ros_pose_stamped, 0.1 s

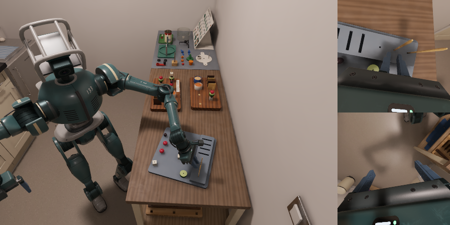R 333 -417 233, 0 0 -100, 0 100 0, 110. L 653 283 67, 44 24 -87, 47 -88 0, 18. Base. Camera 976 -233 1011, -51 50 -70, 70 72 0
right_pose: {position: {x: 0.3332, y: -0.4168, z: 0.2330}, orientation: {x: 0.000, y: 1.000, z: 0.000, w: 0.000}}
right_gripper: {position: 0.1100}
left_pose: {position: {x: 0.6525, y: 0.2835, z: 0.0666}, orientation: {x: -0.937, y: -0.235, z: -0.251, w: 0.065}}
left_gripper: {position: 0.0176}
base: {forward: 0.0000, left: 0.0000, turn_left: 0.000}

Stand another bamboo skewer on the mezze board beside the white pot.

right_pose: {position: {x: 0.3332, y: -0.4168, z: 0.2329}, orientation: {x: 0.000, y: 1.000, z: 0.000, w: 0.000}}
left_pose: {position: {x: 0.6658, y: 0.2902, z: 0.0598}, orientation: {x: -0.937, y: -0.235, z: -0.251, w: 0.065}}
left_gripper: {position: 0.0138}
base: {forward: -0.0001, left: 0.0001, turn_left: 0.000}
